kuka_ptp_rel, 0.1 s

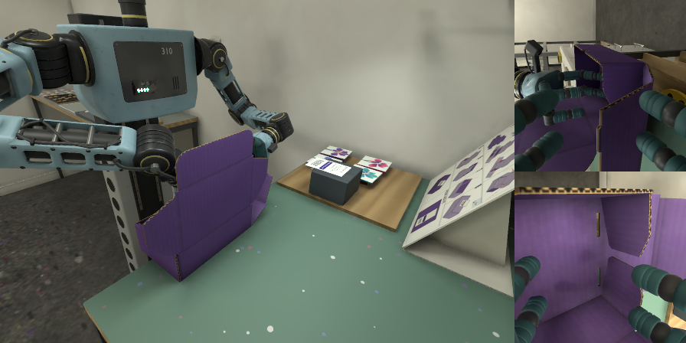R joints 73 55 -92 114 98 -49 -41, 411 -65 68, -1 60 -80, -2 80 60, 67, tips 19 -54 131, 19 29 115, -19 29 115, -19 -54 131. L joints -8 38 -11 119 102 -68 -72, 357 75 100, 2 -95 -31, -1 31 -95, 56, tips 19 35 120, 19 -37 121, -19 -37 121, -19 37 121. Torso joints 697. Base. Camera 803 -405 416, -55 70 -45, 77 63 3

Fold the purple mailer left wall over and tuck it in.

R: PTP_REL {A1 3.27, A2 0.88, A3 -1.10, A4 0.73, A5 -0.89, A6 -4.64, A7 1.66}
R: GRIP(49.6)
R: SET_thumb({thumb_x 0.0, thumb_y 2.6, thumb_z -1.6})
R: SET_index({index_x 0.0, index_y -2.9, index_z -0.3})
R: SET_middle({middle_x 0.0, middle_y -2.9, middle_z -0.8})
R: SET_ring({ring_x 0.0, ring_y 2.5, ring_z -2.1})
L: PTP_REL {A1 0.09, A2 0.15, A3 0.45, A4 -1.15, A5 0.73, A6 -0.65, A7 -1.02}
L: GRIP(35.6)
L: SET_thumb({thumb_x 0.0, thumb_y -1.8, thumb_z -1.2})
L: SET_index({index_x 0.0, index_y 1.1, index_z -1.1})
L: SET_middle({middle_x 0.0, middle_y 1.3, middle_z -1.2})
L: SET_ring({ring_x 0.0, ring_y -1.5, ring_z -0.9})
